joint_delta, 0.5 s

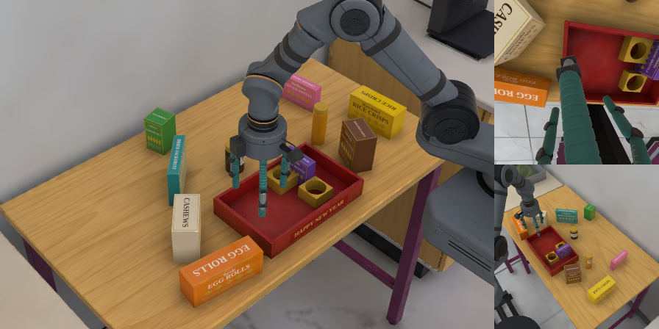R joints -19 -20 38 109 -9 39 -21, 487 279 128, -1 0 -100, 76 -65 -1, 107. Torso joints 836. Base. Camera -321 1092 1216, 54 -52 -66, -68 -73 2

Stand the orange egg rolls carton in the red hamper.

R433462559385482565372500 B500500500
